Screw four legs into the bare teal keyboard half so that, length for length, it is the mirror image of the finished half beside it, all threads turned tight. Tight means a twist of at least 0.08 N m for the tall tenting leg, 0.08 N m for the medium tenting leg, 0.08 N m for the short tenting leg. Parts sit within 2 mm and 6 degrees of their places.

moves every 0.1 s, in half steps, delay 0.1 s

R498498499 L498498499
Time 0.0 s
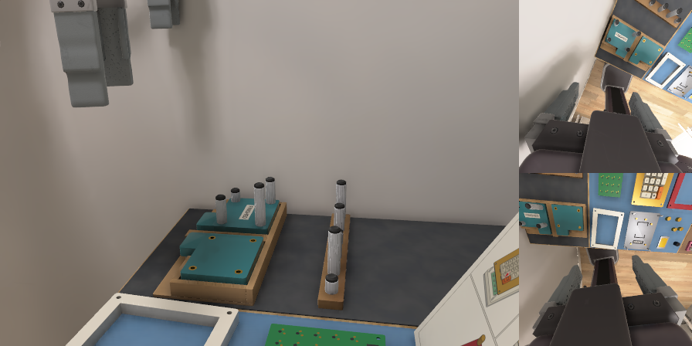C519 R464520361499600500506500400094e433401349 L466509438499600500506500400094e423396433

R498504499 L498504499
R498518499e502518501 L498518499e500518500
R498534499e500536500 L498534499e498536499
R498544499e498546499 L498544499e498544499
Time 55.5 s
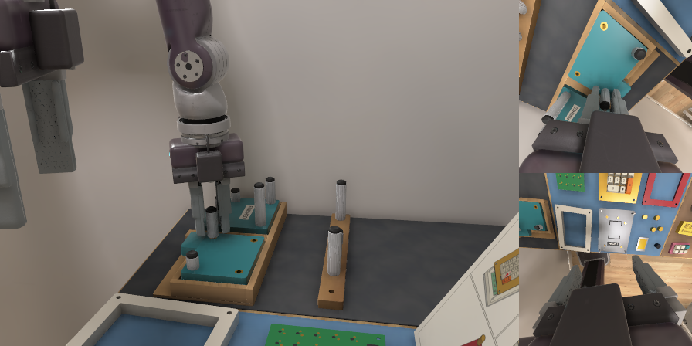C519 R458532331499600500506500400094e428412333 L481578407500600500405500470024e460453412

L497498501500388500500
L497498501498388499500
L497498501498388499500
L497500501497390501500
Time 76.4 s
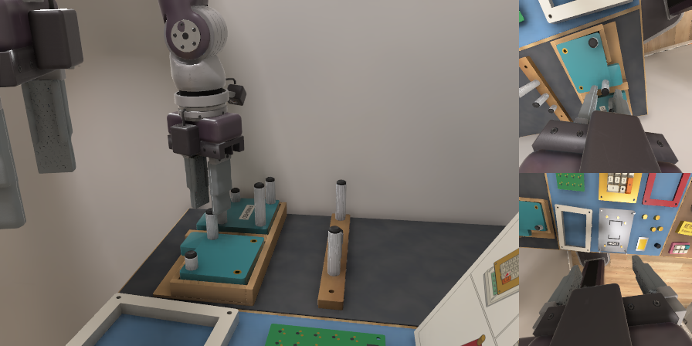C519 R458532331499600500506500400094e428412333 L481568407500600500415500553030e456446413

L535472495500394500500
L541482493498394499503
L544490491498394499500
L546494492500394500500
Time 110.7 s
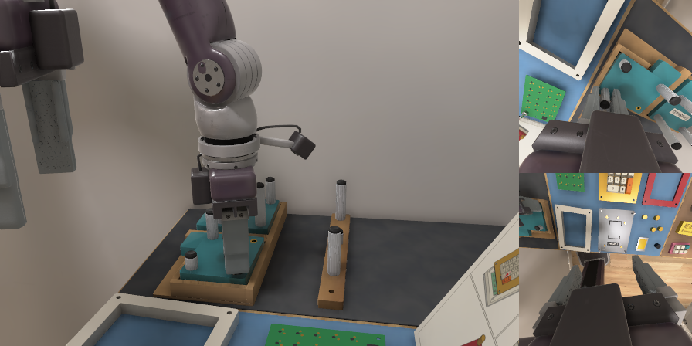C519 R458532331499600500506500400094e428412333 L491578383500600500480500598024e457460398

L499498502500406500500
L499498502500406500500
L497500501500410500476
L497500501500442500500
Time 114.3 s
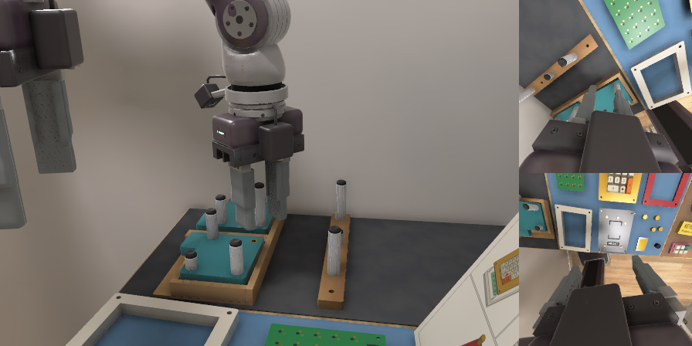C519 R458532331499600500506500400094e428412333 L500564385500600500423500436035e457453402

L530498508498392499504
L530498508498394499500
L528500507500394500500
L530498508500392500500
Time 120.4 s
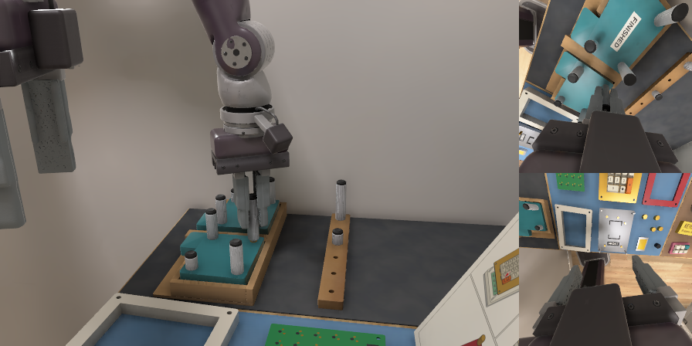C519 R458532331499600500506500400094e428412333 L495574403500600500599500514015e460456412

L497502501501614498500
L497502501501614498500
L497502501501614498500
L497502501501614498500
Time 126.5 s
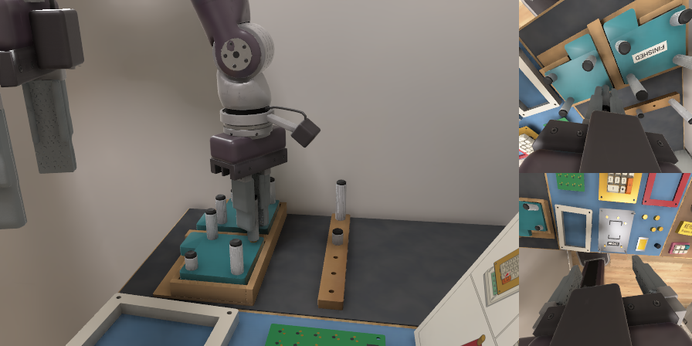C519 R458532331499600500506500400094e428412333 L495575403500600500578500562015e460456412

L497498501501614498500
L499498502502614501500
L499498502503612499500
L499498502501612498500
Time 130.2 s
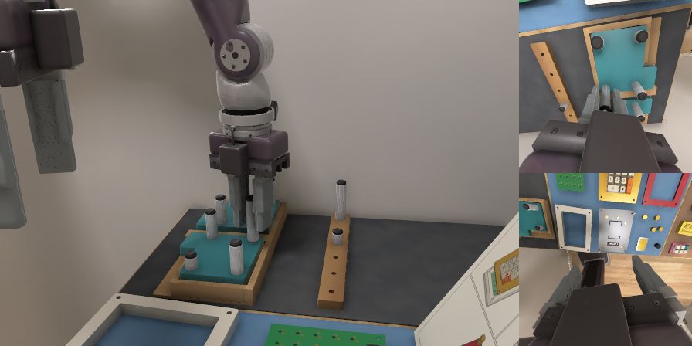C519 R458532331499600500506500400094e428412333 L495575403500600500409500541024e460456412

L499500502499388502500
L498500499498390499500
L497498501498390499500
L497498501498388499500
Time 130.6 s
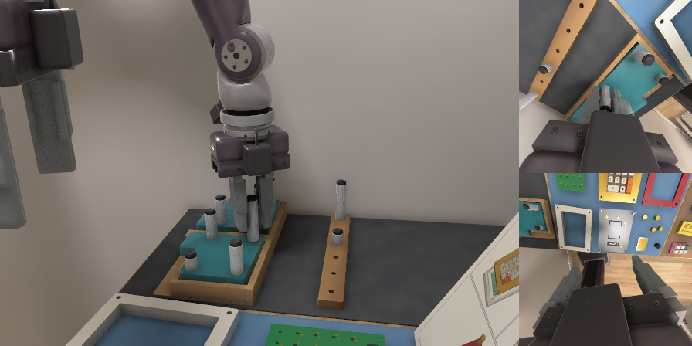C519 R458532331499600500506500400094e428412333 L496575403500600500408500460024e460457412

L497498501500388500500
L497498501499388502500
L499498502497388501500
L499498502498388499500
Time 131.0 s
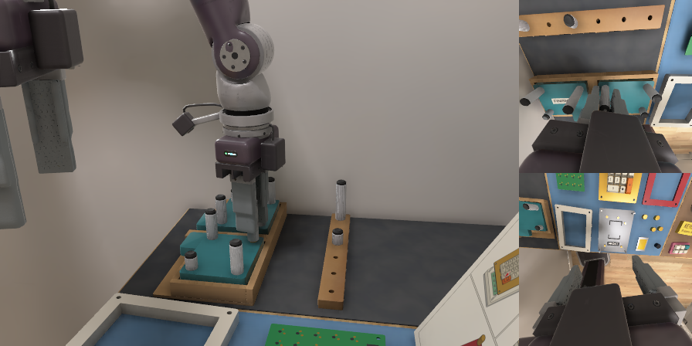C519 R458532331499600500506500400094e428412333 L495575403500600500467500405024e460457412

L497498501498388499500
L498498499500388500500
L498498499500388500500
L497498501498388499500
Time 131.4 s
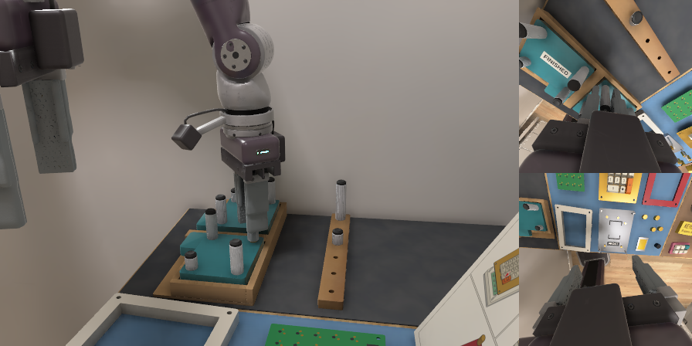C519 R458532331499600500506500400094e428412333 L495575403500600500548500412024e460457412

L499498502498388499500
L499498502498388499500
L497500501500390500500
L497498501500390500500
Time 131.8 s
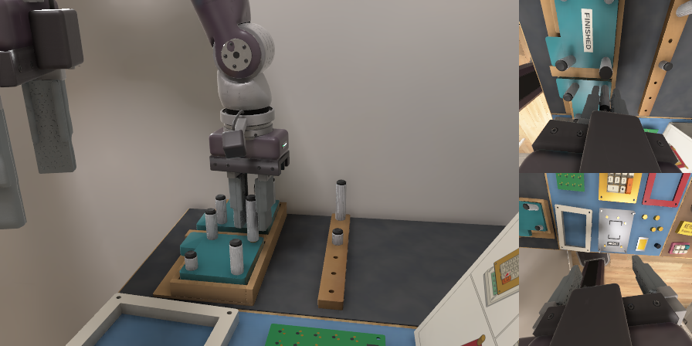C519 R458532331499600500506500400094e428412333 L496575403500600500597500476024e460457412

L498498499498388499500
L497498501498388499500
L499498502500396500476
L499498502500432500500
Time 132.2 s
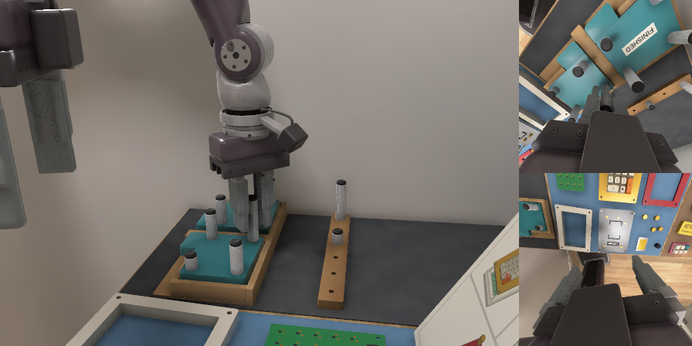C519 R458532331499600500506500400094e428412333 L495575403500600500583500555024e460457412

L497498501500480500500
L497500501500540500500
L497500501501588498500
L497500501501608498500
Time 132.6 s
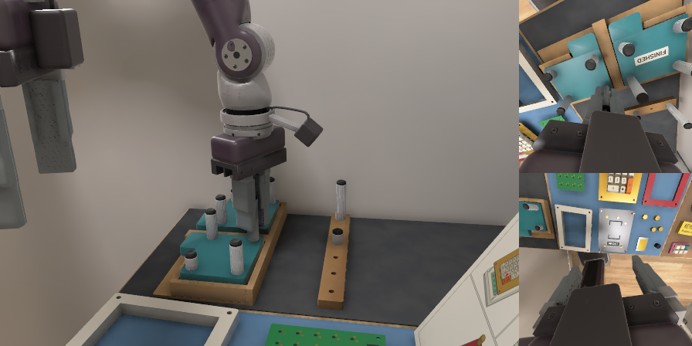C519 R458532331499600500506500400094e428412333 L495575403500600500572500569015e460457412

L497500501500612500500
L499500502500612500500
L499500502501614498500
L499500502501612498500
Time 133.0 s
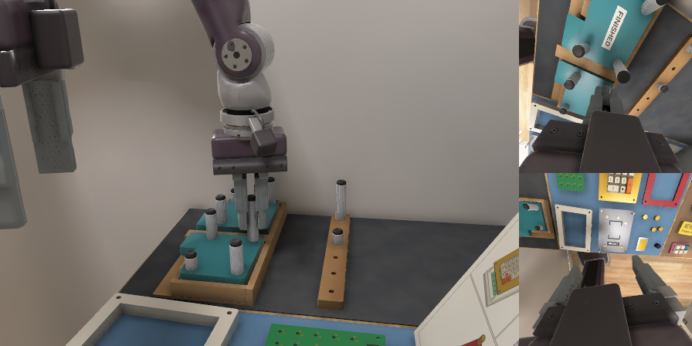C519 R458532331499600500506500400094e428412333 L495575403500600500600500494015e460457412

L499500502501612498500
L499500502501612498500
L499500502501612498500
L499500502501614498500
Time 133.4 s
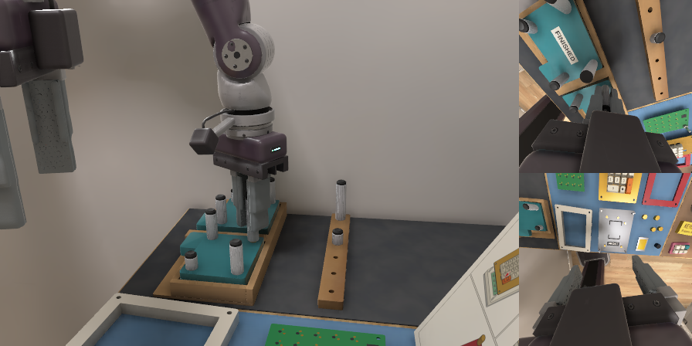C519 R458532331499600500506500400094e428412333 L495575403500600500563500422015e460457412

L500500500501614498500
L500500500501612498500
L500500500501612498500
L499500502501612498500
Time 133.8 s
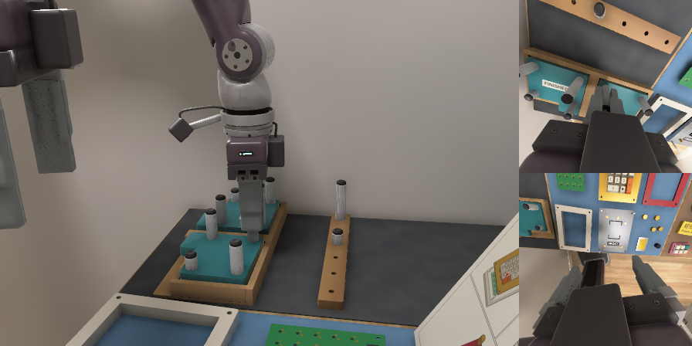C519 R458532331499600500506500400094e428412333 L495575403499600500484500401015e460457412

L499498502501612498500
L500500500501614498500
L500500500501614498500
L497500501501612498500
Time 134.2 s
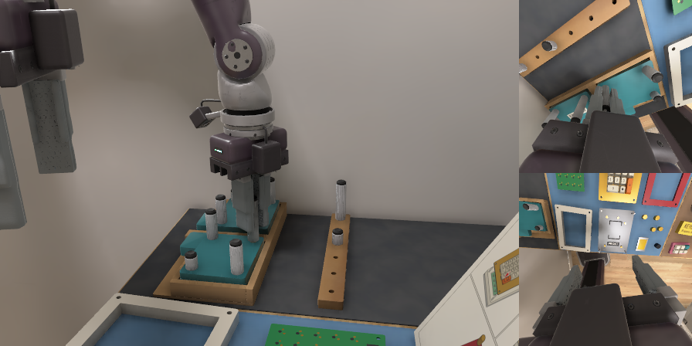C519 R458532331499600500506500400094e428412333 L495575403499600500416499445015e460457412

L497500501501612498500
L497500501501612498500
L497498501501612498500
L497498501501614498500
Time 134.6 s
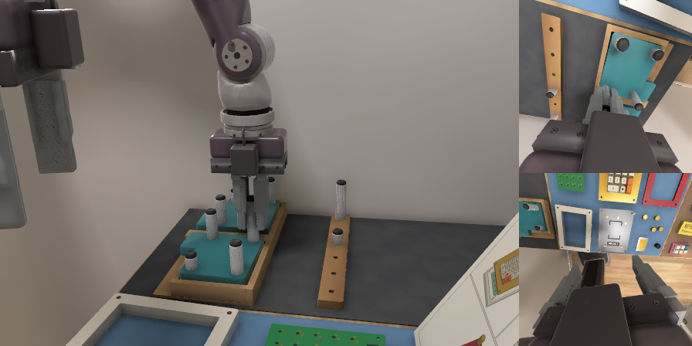C519 R458532331499600500506500400094e428412333 L495575403499600500403499525015e460457412

L497500501501614498500
L499500502501612498500
L499500502501604498500
L497500501501566498500
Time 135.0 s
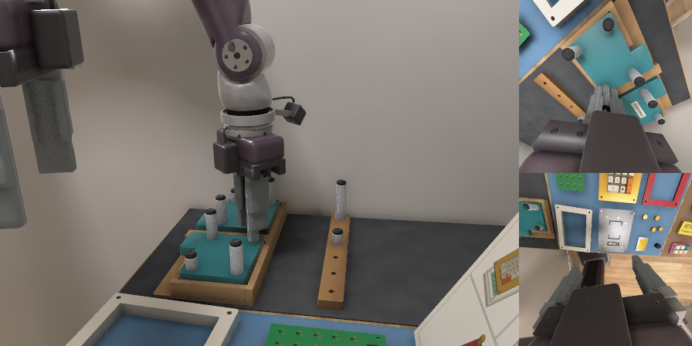C519 R458532331499600500506500400094e428412333 L495575403499600500454500589015e461457412

L497498501501526498500
hold
hold
L500500500500496500510
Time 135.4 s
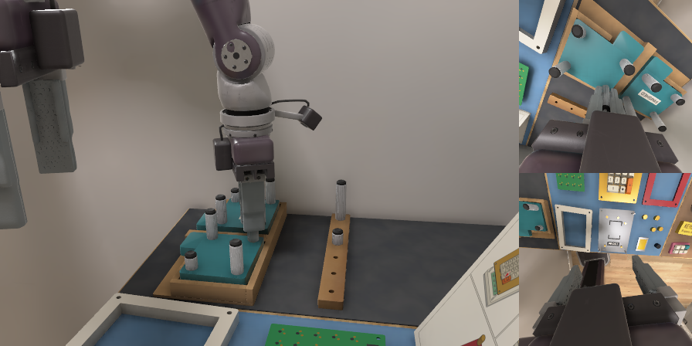C519 R458532331499600500506500400094e428412333 L495575404500600500483500598015e460457412

L500500500500488500509
L499498502501450498500
L497498501499412497500
L497498501498392499500
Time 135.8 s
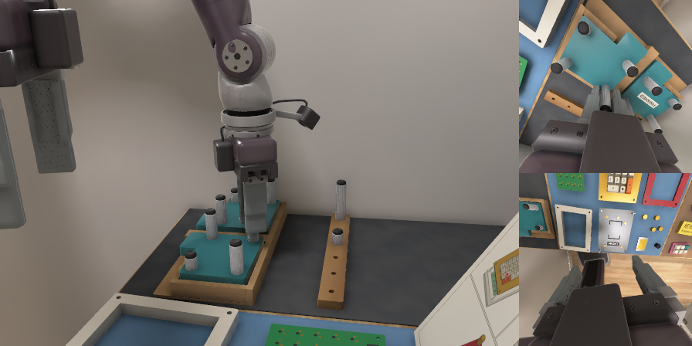C519 R458532331499600500506500400094e428412333 L495575404500600500467500594024e461457412

L497498501500388500500
L499498502500388500500
L500498500498390499500
L498498499498388499500
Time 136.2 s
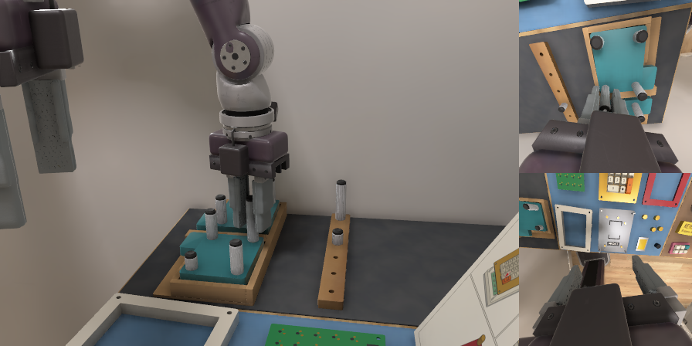C519 R458532331499600500506500400094e428412333 L495575404500600500409500541024e460457412

L497498501500388500500
L497498501500388500500
L499498502498388499500
L499498502498388499500
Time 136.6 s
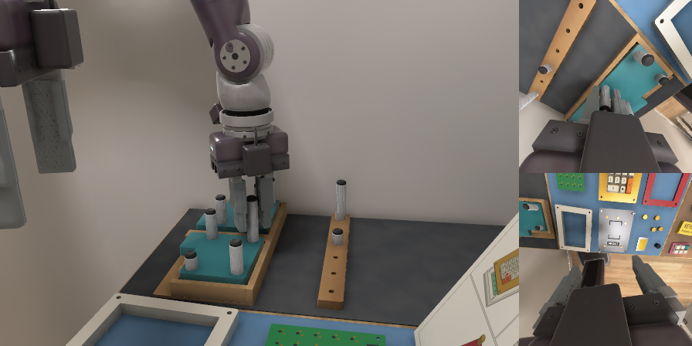C519 R458532331499600500506500400094e428412333 L495575403500600501408500460024e460457412

L497498501497388501500
L497500501497390501500
L497500501500388500500
L497498501500388500500
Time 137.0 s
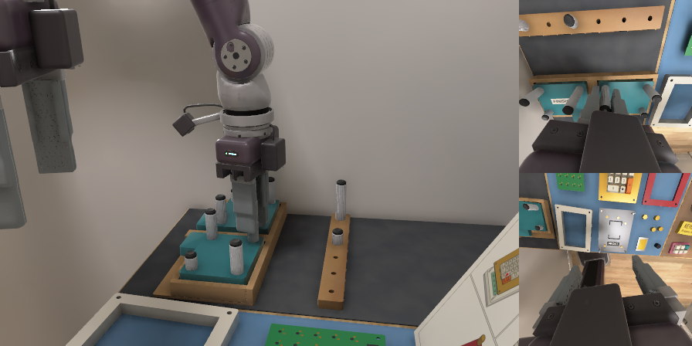C519 R458532331499600500506500400094e428412333 L495575403500600500467500405024e460457412

L498498499498388499500
L499498502498388499500
L499498502498388499500
L497498501498388499500
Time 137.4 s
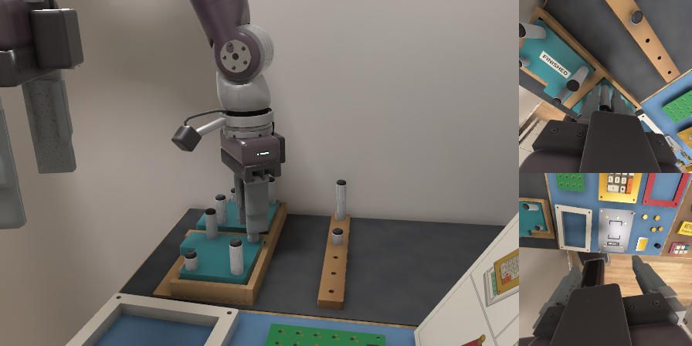C519 R458532331499600500506500400094e428412333 L495575403500600500548500412024e460457412

L497498501500388500500
L497498501500390500500
L498498499498390499500
L500498500498388499500
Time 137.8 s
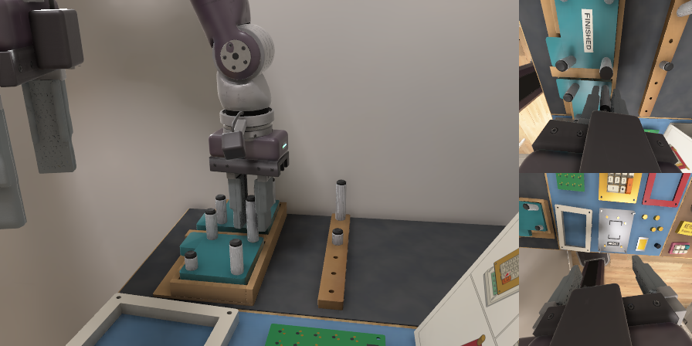C519 R458532331499600500506500400094e428412333 L495575404500600501597500476024e460457412

L499498502498388499500
L497498501498388499500
L497498501498396499476
L497500501500432500500
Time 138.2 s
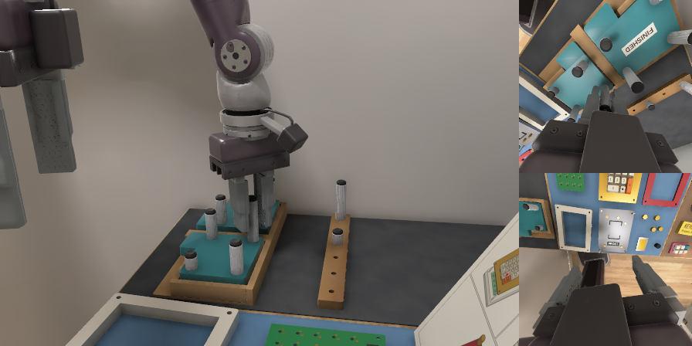C519 R458532331499600500506500400094e428412333 L495575403500600500583500555024e460457412

L497500501500480500500
L497500501500540500500
L497500501502586501500
L497500501503608499500
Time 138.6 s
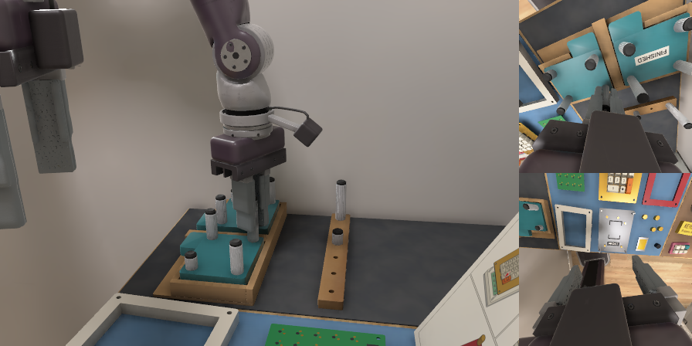C519 R458532331499600500506500400094e428412333 L495575403500600500572500569015e460457412

L499500502503614499500
L499500502503614499500
L499500502501612498500
L499500502501612498500
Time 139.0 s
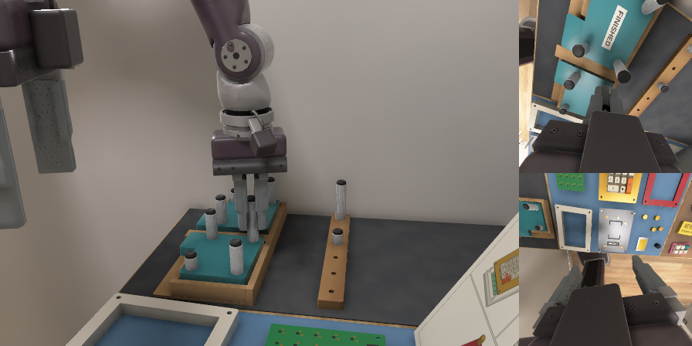C519 R458532331499600500506500400094e428412333 L495575403500600500600500494015e460457412

L499500502503612499500
L499500502503614499500
L499500502501614498500
L500500500501612498500
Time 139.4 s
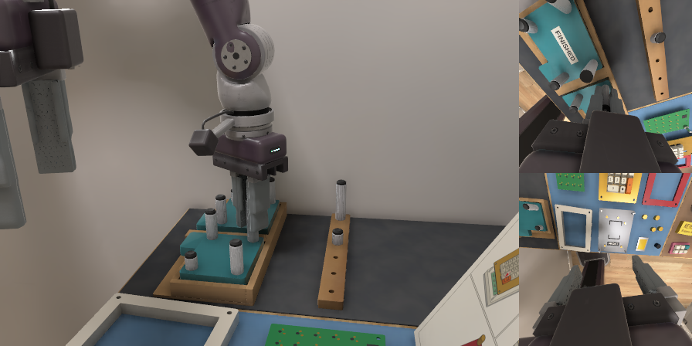C519 R458532331499600500506500400094e428412333 L495575403500600500563500422015e460457412

L500500500501612498500
L500500500501612498500
L500500500501612498500
L500500500501614498500
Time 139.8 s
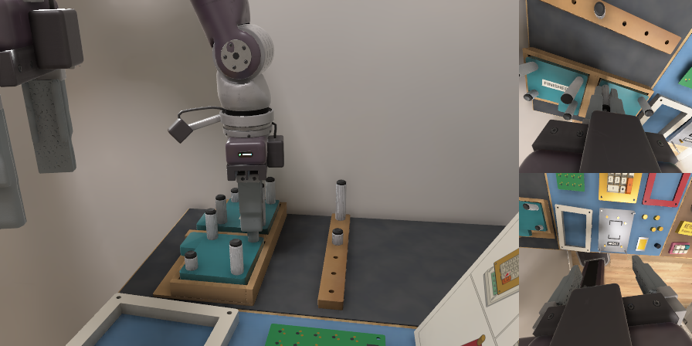C519 R458532331499600500506500400094e428412333 L495575403500600500485500401015e460457412

L500500500501614498500
L500500500501612498500
L500500500501612498500
L500500500501612498500
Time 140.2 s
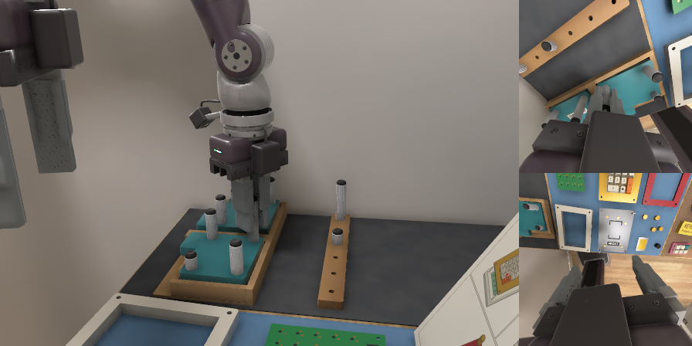C519 R458532331499600500506500400094e428412333 L495575404500600500416499446015e461457412

L500500500501612498500
L500500500501612498500
L498500499501614498500
L498500499501614498500
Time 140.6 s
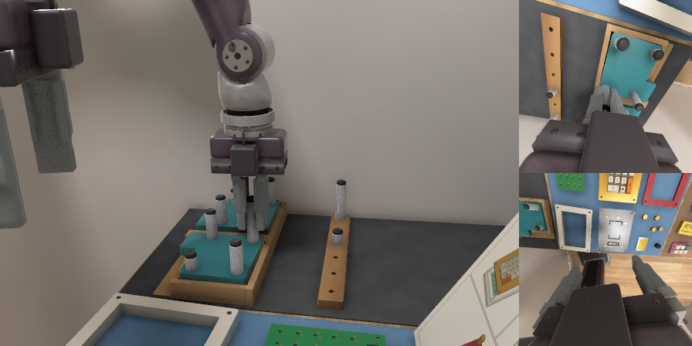C519 R458532331499600500506500400094e428412333 L495575404499600500403499525015e461457412

L498500499501612498500
L498500499501612498500
L497500501501604498500
L497500501501566498500
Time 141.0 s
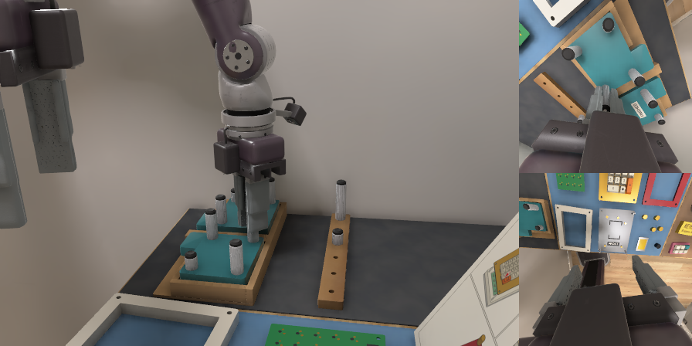C519 R458532331499600500506500400094e428412333 L495575403499600500454500589015e461457412

L497500501501524498500
hold
hold
L497500501501498498510
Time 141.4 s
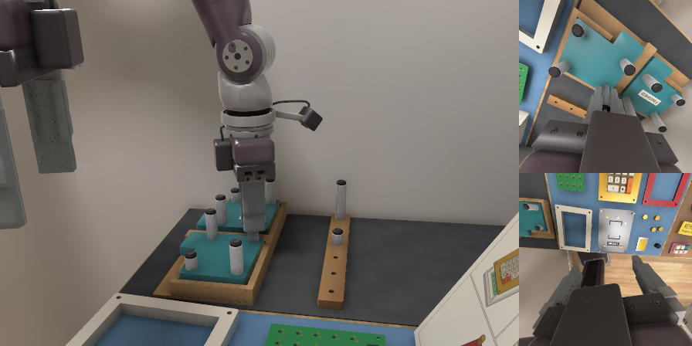C519 R458532331499600500506500400094e428412333 L495575403499600500482500598015e461457412

L497500501501488498509
L500498500499450497500
L500496500498412499500
L499498502498392499500
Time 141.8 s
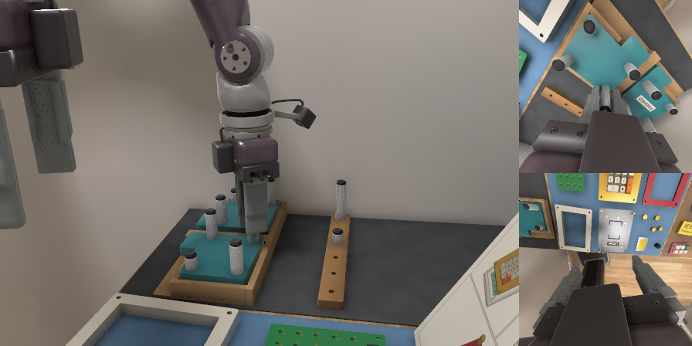C519 R458532331499600500506500400094e428412333 L495575403500600500458500591024e460457412

L499498502500388500500
L497498501500388500500
L498498499500388500500
L498498499498390499500
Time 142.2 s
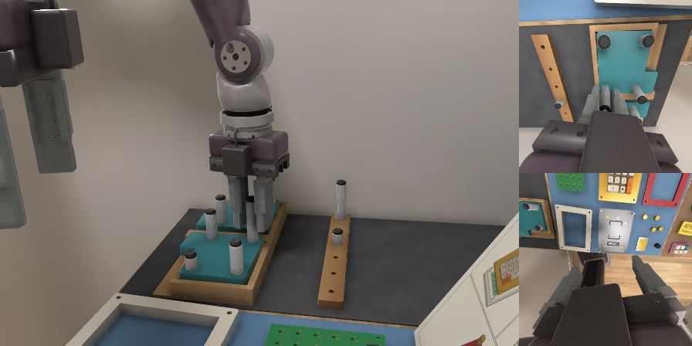C519 R458532331499600500506500400094e428412333 L495575403500600500405500531024e460457412

L499498502498388499500
L499498502500388500500
L497498501500388500500
L497500501498388499500
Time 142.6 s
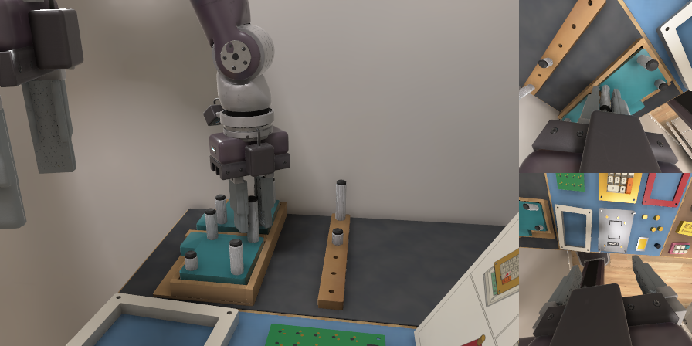C519 R458532331499600500506500400094e428412333 L496575403500600501413500451024e460457412

L497500501498388499500
L497498501497390501500
L497498501497388501500
L499498502500388500500
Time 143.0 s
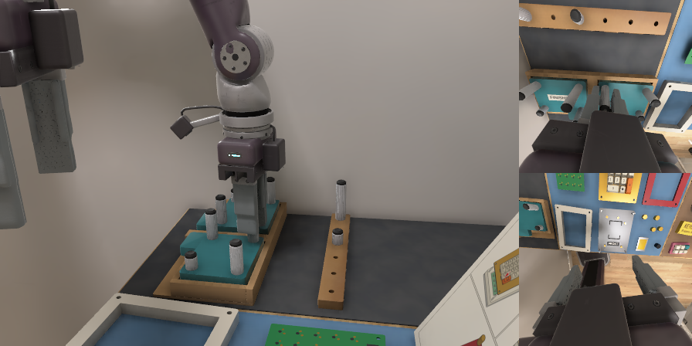C519 R458532331499600500506500400094e428412333 L495575403500600500477500403024e460457412

L499498502500388500500
L498498499498388499500
L498498499498388499500
L497498501498388499500
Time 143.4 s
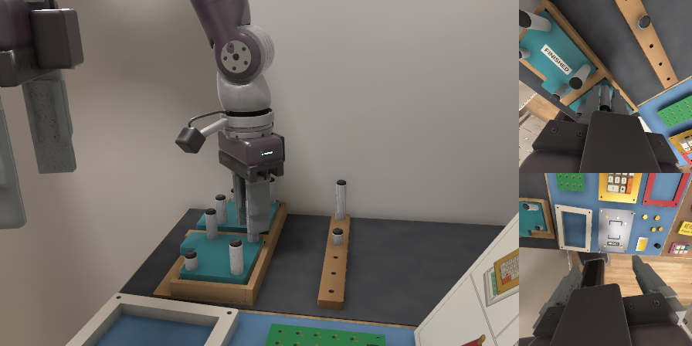C519 R458532331499600500506500400094e428412333 L495575403500600500557500418024e460457412

L499498502498388499500
L499498502500388500500
L497498501500390500500
L497498501498390499500
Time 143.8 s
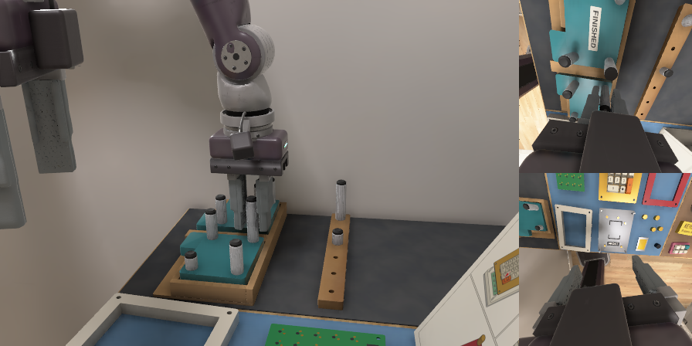C519 R458532331499600500506500400094e428412333 L495575404500600500599500486024e460457412

L497500501498388499500
L499500502498388499500
L500498500500396500476
L498498499500432500500
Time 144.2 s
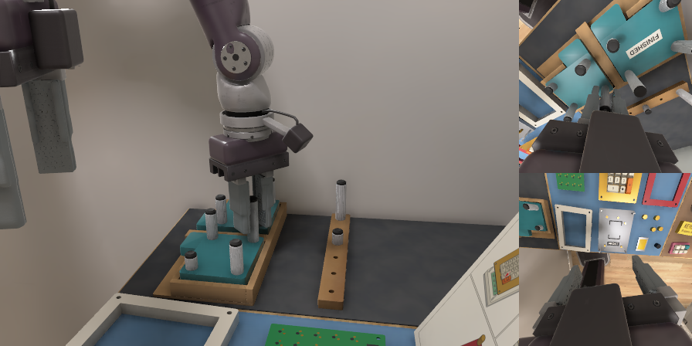C519 R458532331499600500506500400094e428412333 L495575404500600500578500563024e460457412

L497498501500478500500
L497498501500540500500
L497498501500588500500
L497498501501608498500
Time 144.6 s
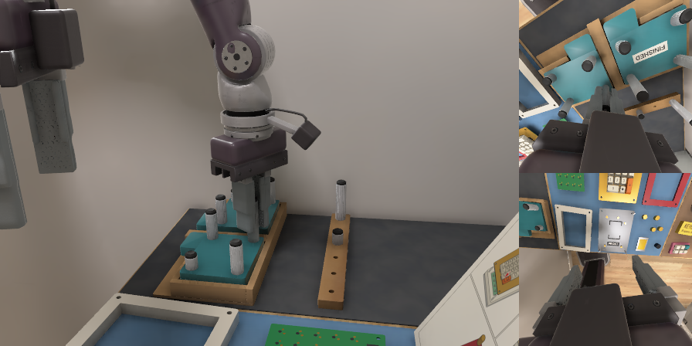C519 R458532331499600500506500400094e428412333 L495575403500600500578500562015e460457412

L497498501501612498500
L499498502500612500500
L499500502502614501500
L499498502501614498500
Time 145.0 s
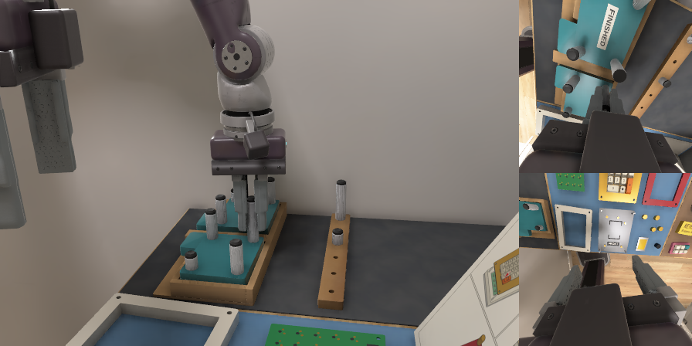C519 R458532331499600500506500400094e428412333 L495575403499600500599500484015e460457412

L499498502501612498500
L499498502501612498500
L498498499501612498500
L498498499501612498500
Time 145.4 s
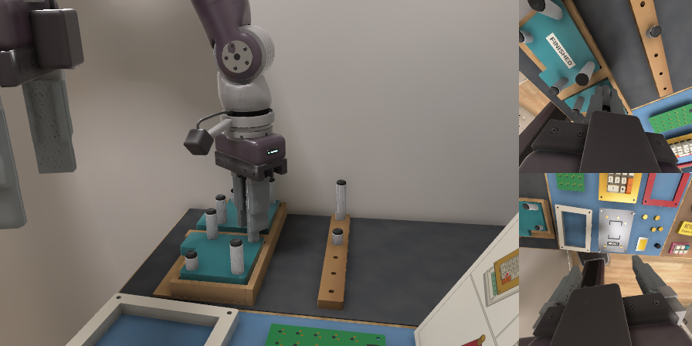C519 R458532331499600500506500400094e428412333 L495575404500600500554500416015e460457412

L499498502501612498500
L499498502501614498500
L499498502501612498500
L498498499501612498500
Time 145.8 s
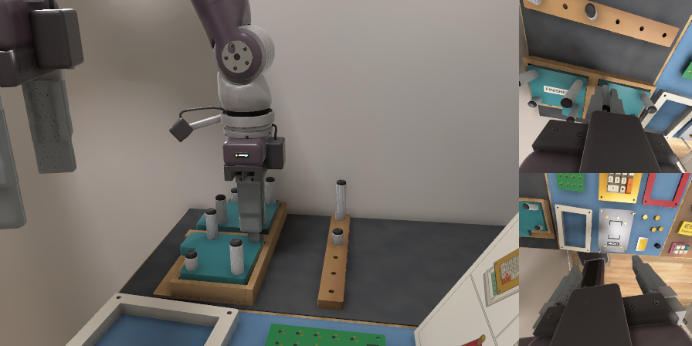C519 R458532331499600500506500400094e428412333 L495575404500600500474500403015e461457412

L498498499501612498500
L497498501501614498500
L497498501501614498500
L497500501501612498500
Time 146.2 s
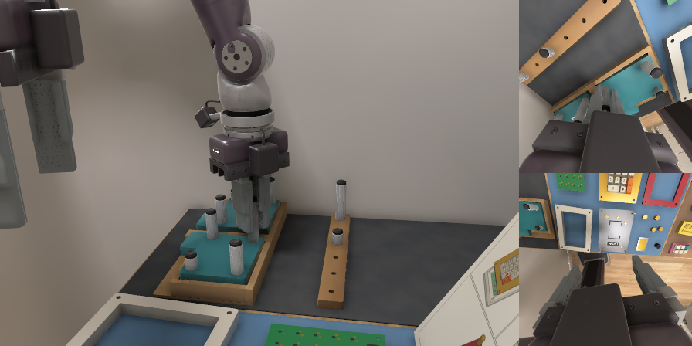C519 R458532331499600500506500400094e428412333 L495575404500600500411500455015e460457412

L498500499501612498500
L498498499501612498500
L497498501501612498500
L497498501501614498500
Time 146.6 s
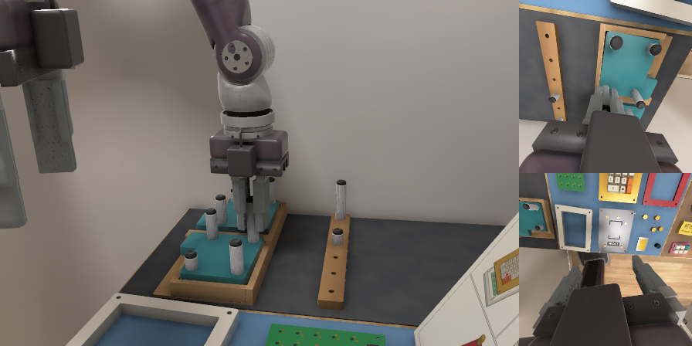C519 R458532331499600500506500400094e428412333 L495575404500600500406500535015e461457412

L497498501501614498500
L497500501501614498500
L499498502500606500500
L499498502500568500500
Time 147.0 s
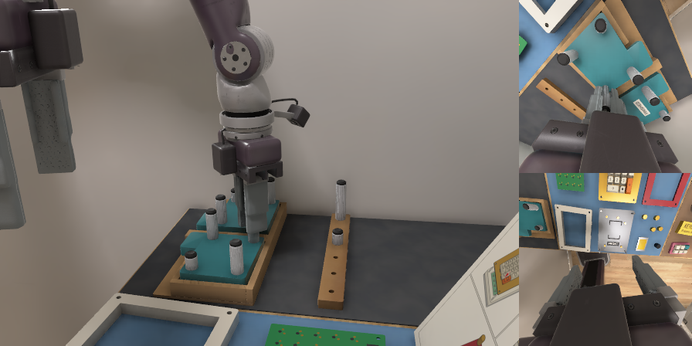C519 R458532331499600500506500400094e428412333 L495575403500600500463500593016e460457412

hold
hold
hold
L499498502500500500510
L499498502500490500509
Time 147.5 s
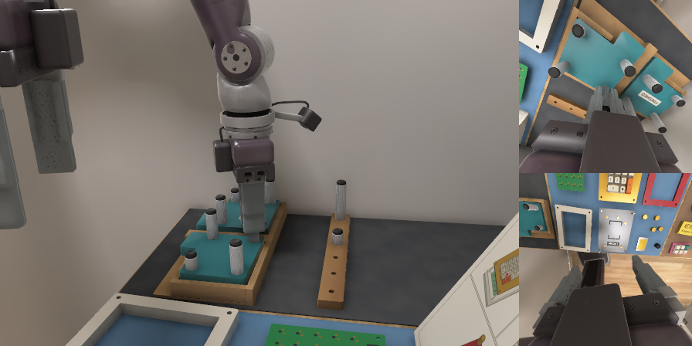C519 R458532331499600500506500400094e428412333 L495575403500600500482500598015e461457412

L497498501500458500500
L497500501498424499500
L498500499498408499500
L498498499500406500500
